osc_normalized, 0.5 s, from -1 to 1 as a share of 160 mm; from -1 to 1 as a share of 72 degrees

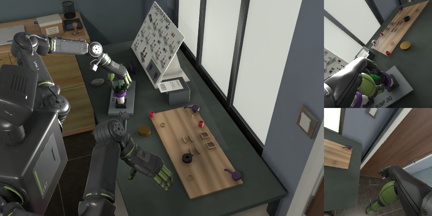R 424 -1 282, 0 0 -100, 100 0 0, 96, tips 15 -12 123, 21 106 124, 4 106 125, -13 107 122, -28 104 102. L 168 628 122, 0 0 -100, -100 -9 0, 34, tips 16 -24 124, 21 -74 125, 3 -71 125, -12 -66 122, -28 -69 110. Base. Camera 565 -705 1183, -11 75 -65, 99 15 0

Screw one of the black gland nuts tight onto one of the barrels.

[0.005, -0.001, -0.002, 0.000, 0.000, 0.000, -1.00, 0.000, 0.000, 0.000, 0.000, 0.000, 0.000, 0.000, 0.000, 0.000, 0.000, 0.000, 0.000, 0.000, 0.000, 0.000, 0.001, -0.003, -0.011, -0.007, 0.002, -0.609, 0.62, 0.008, -0.067, -0.039, 0.000, 0.039, -0.017, 0.000, 0.028, -0.008, 0.000, 0.000, 0.000, 0.000, 0.000, 0.000, 0.000, 0.000, 0.000]
